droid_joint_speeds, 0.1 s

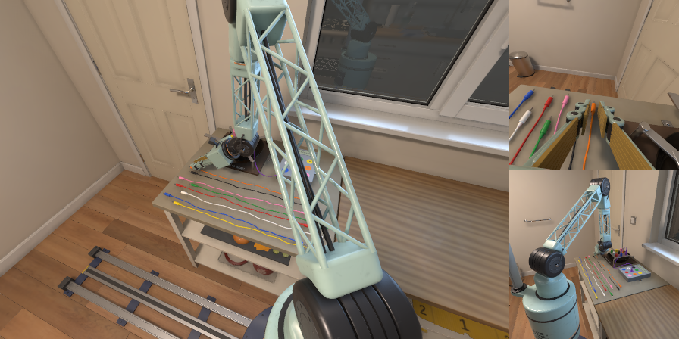R joints 16 53 124 125 51 4, 840 -6 843, 63 48 -61, 60 -80 0, 21. Torso joints 128. Base. Camera 49 166 1560, 60 -38 -71, -54 -84 0

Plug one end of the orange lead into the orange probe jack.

[-0.03, 0.11, -0.07, 0.04, 0.08, -0.04, 0.88, 0.000, 0.000, 0.000, 0.00]
